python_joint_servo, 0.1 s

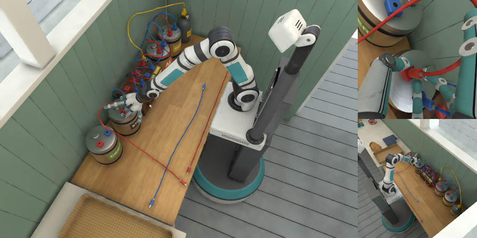R joints -26 22 117 2 -6 90, 643 280 232, 66 31 -69, 42 -91 -1, 37, tips 0 -26 146, 104 -34 137, 16 22 147, -15 22 146, -110 -36 130. Torso joints 667. Base. Camera 70 860 1395, 20 -48 -86, -93 -38 0
arm.servo_j([-0.447, 0.386, 2.044, 0.028, -0.106, 1.564])
arm.gripper.move(0.037)
arm.move_thumb(0.000, -0.026, 0.146)
arm.move_index(0.104, -0.034, 0.137)
arm.move_middle(0.016, 0.022, 0.147)
arm.move_ring(-0.015, 0.022, 0.146)
arm.move_little(-0.110, -0.036, 0.130)
torso.move(0.667)
base.move(0.000, 0.000, 0.000)

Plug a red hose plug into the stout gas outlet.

arm.servo_j([-0.444, 0.423, 1.855, 0.012, 0.310, 1.581])
arm.move_thumb(0.000, -0.025, 0.146)
arm.move_ring(-0.014, 0.022, 0.146)
arm.move_little(-0.111, -0.036, 0.130)
